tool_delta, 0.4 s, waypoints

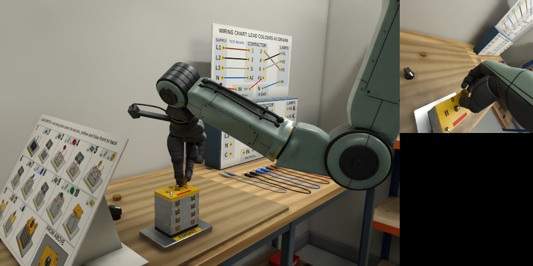R -39 257 767, 1 100 0, 15 -1 99, 22, tips 19 36 148, 31 77 149, 8 76 149, -13 51 68. Base. Camera 399, 0 19 98, 100 -2 0

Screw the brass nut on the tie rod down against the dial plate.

R499500501500500437501t500499500i500499500m500500500r500499503 B500500500
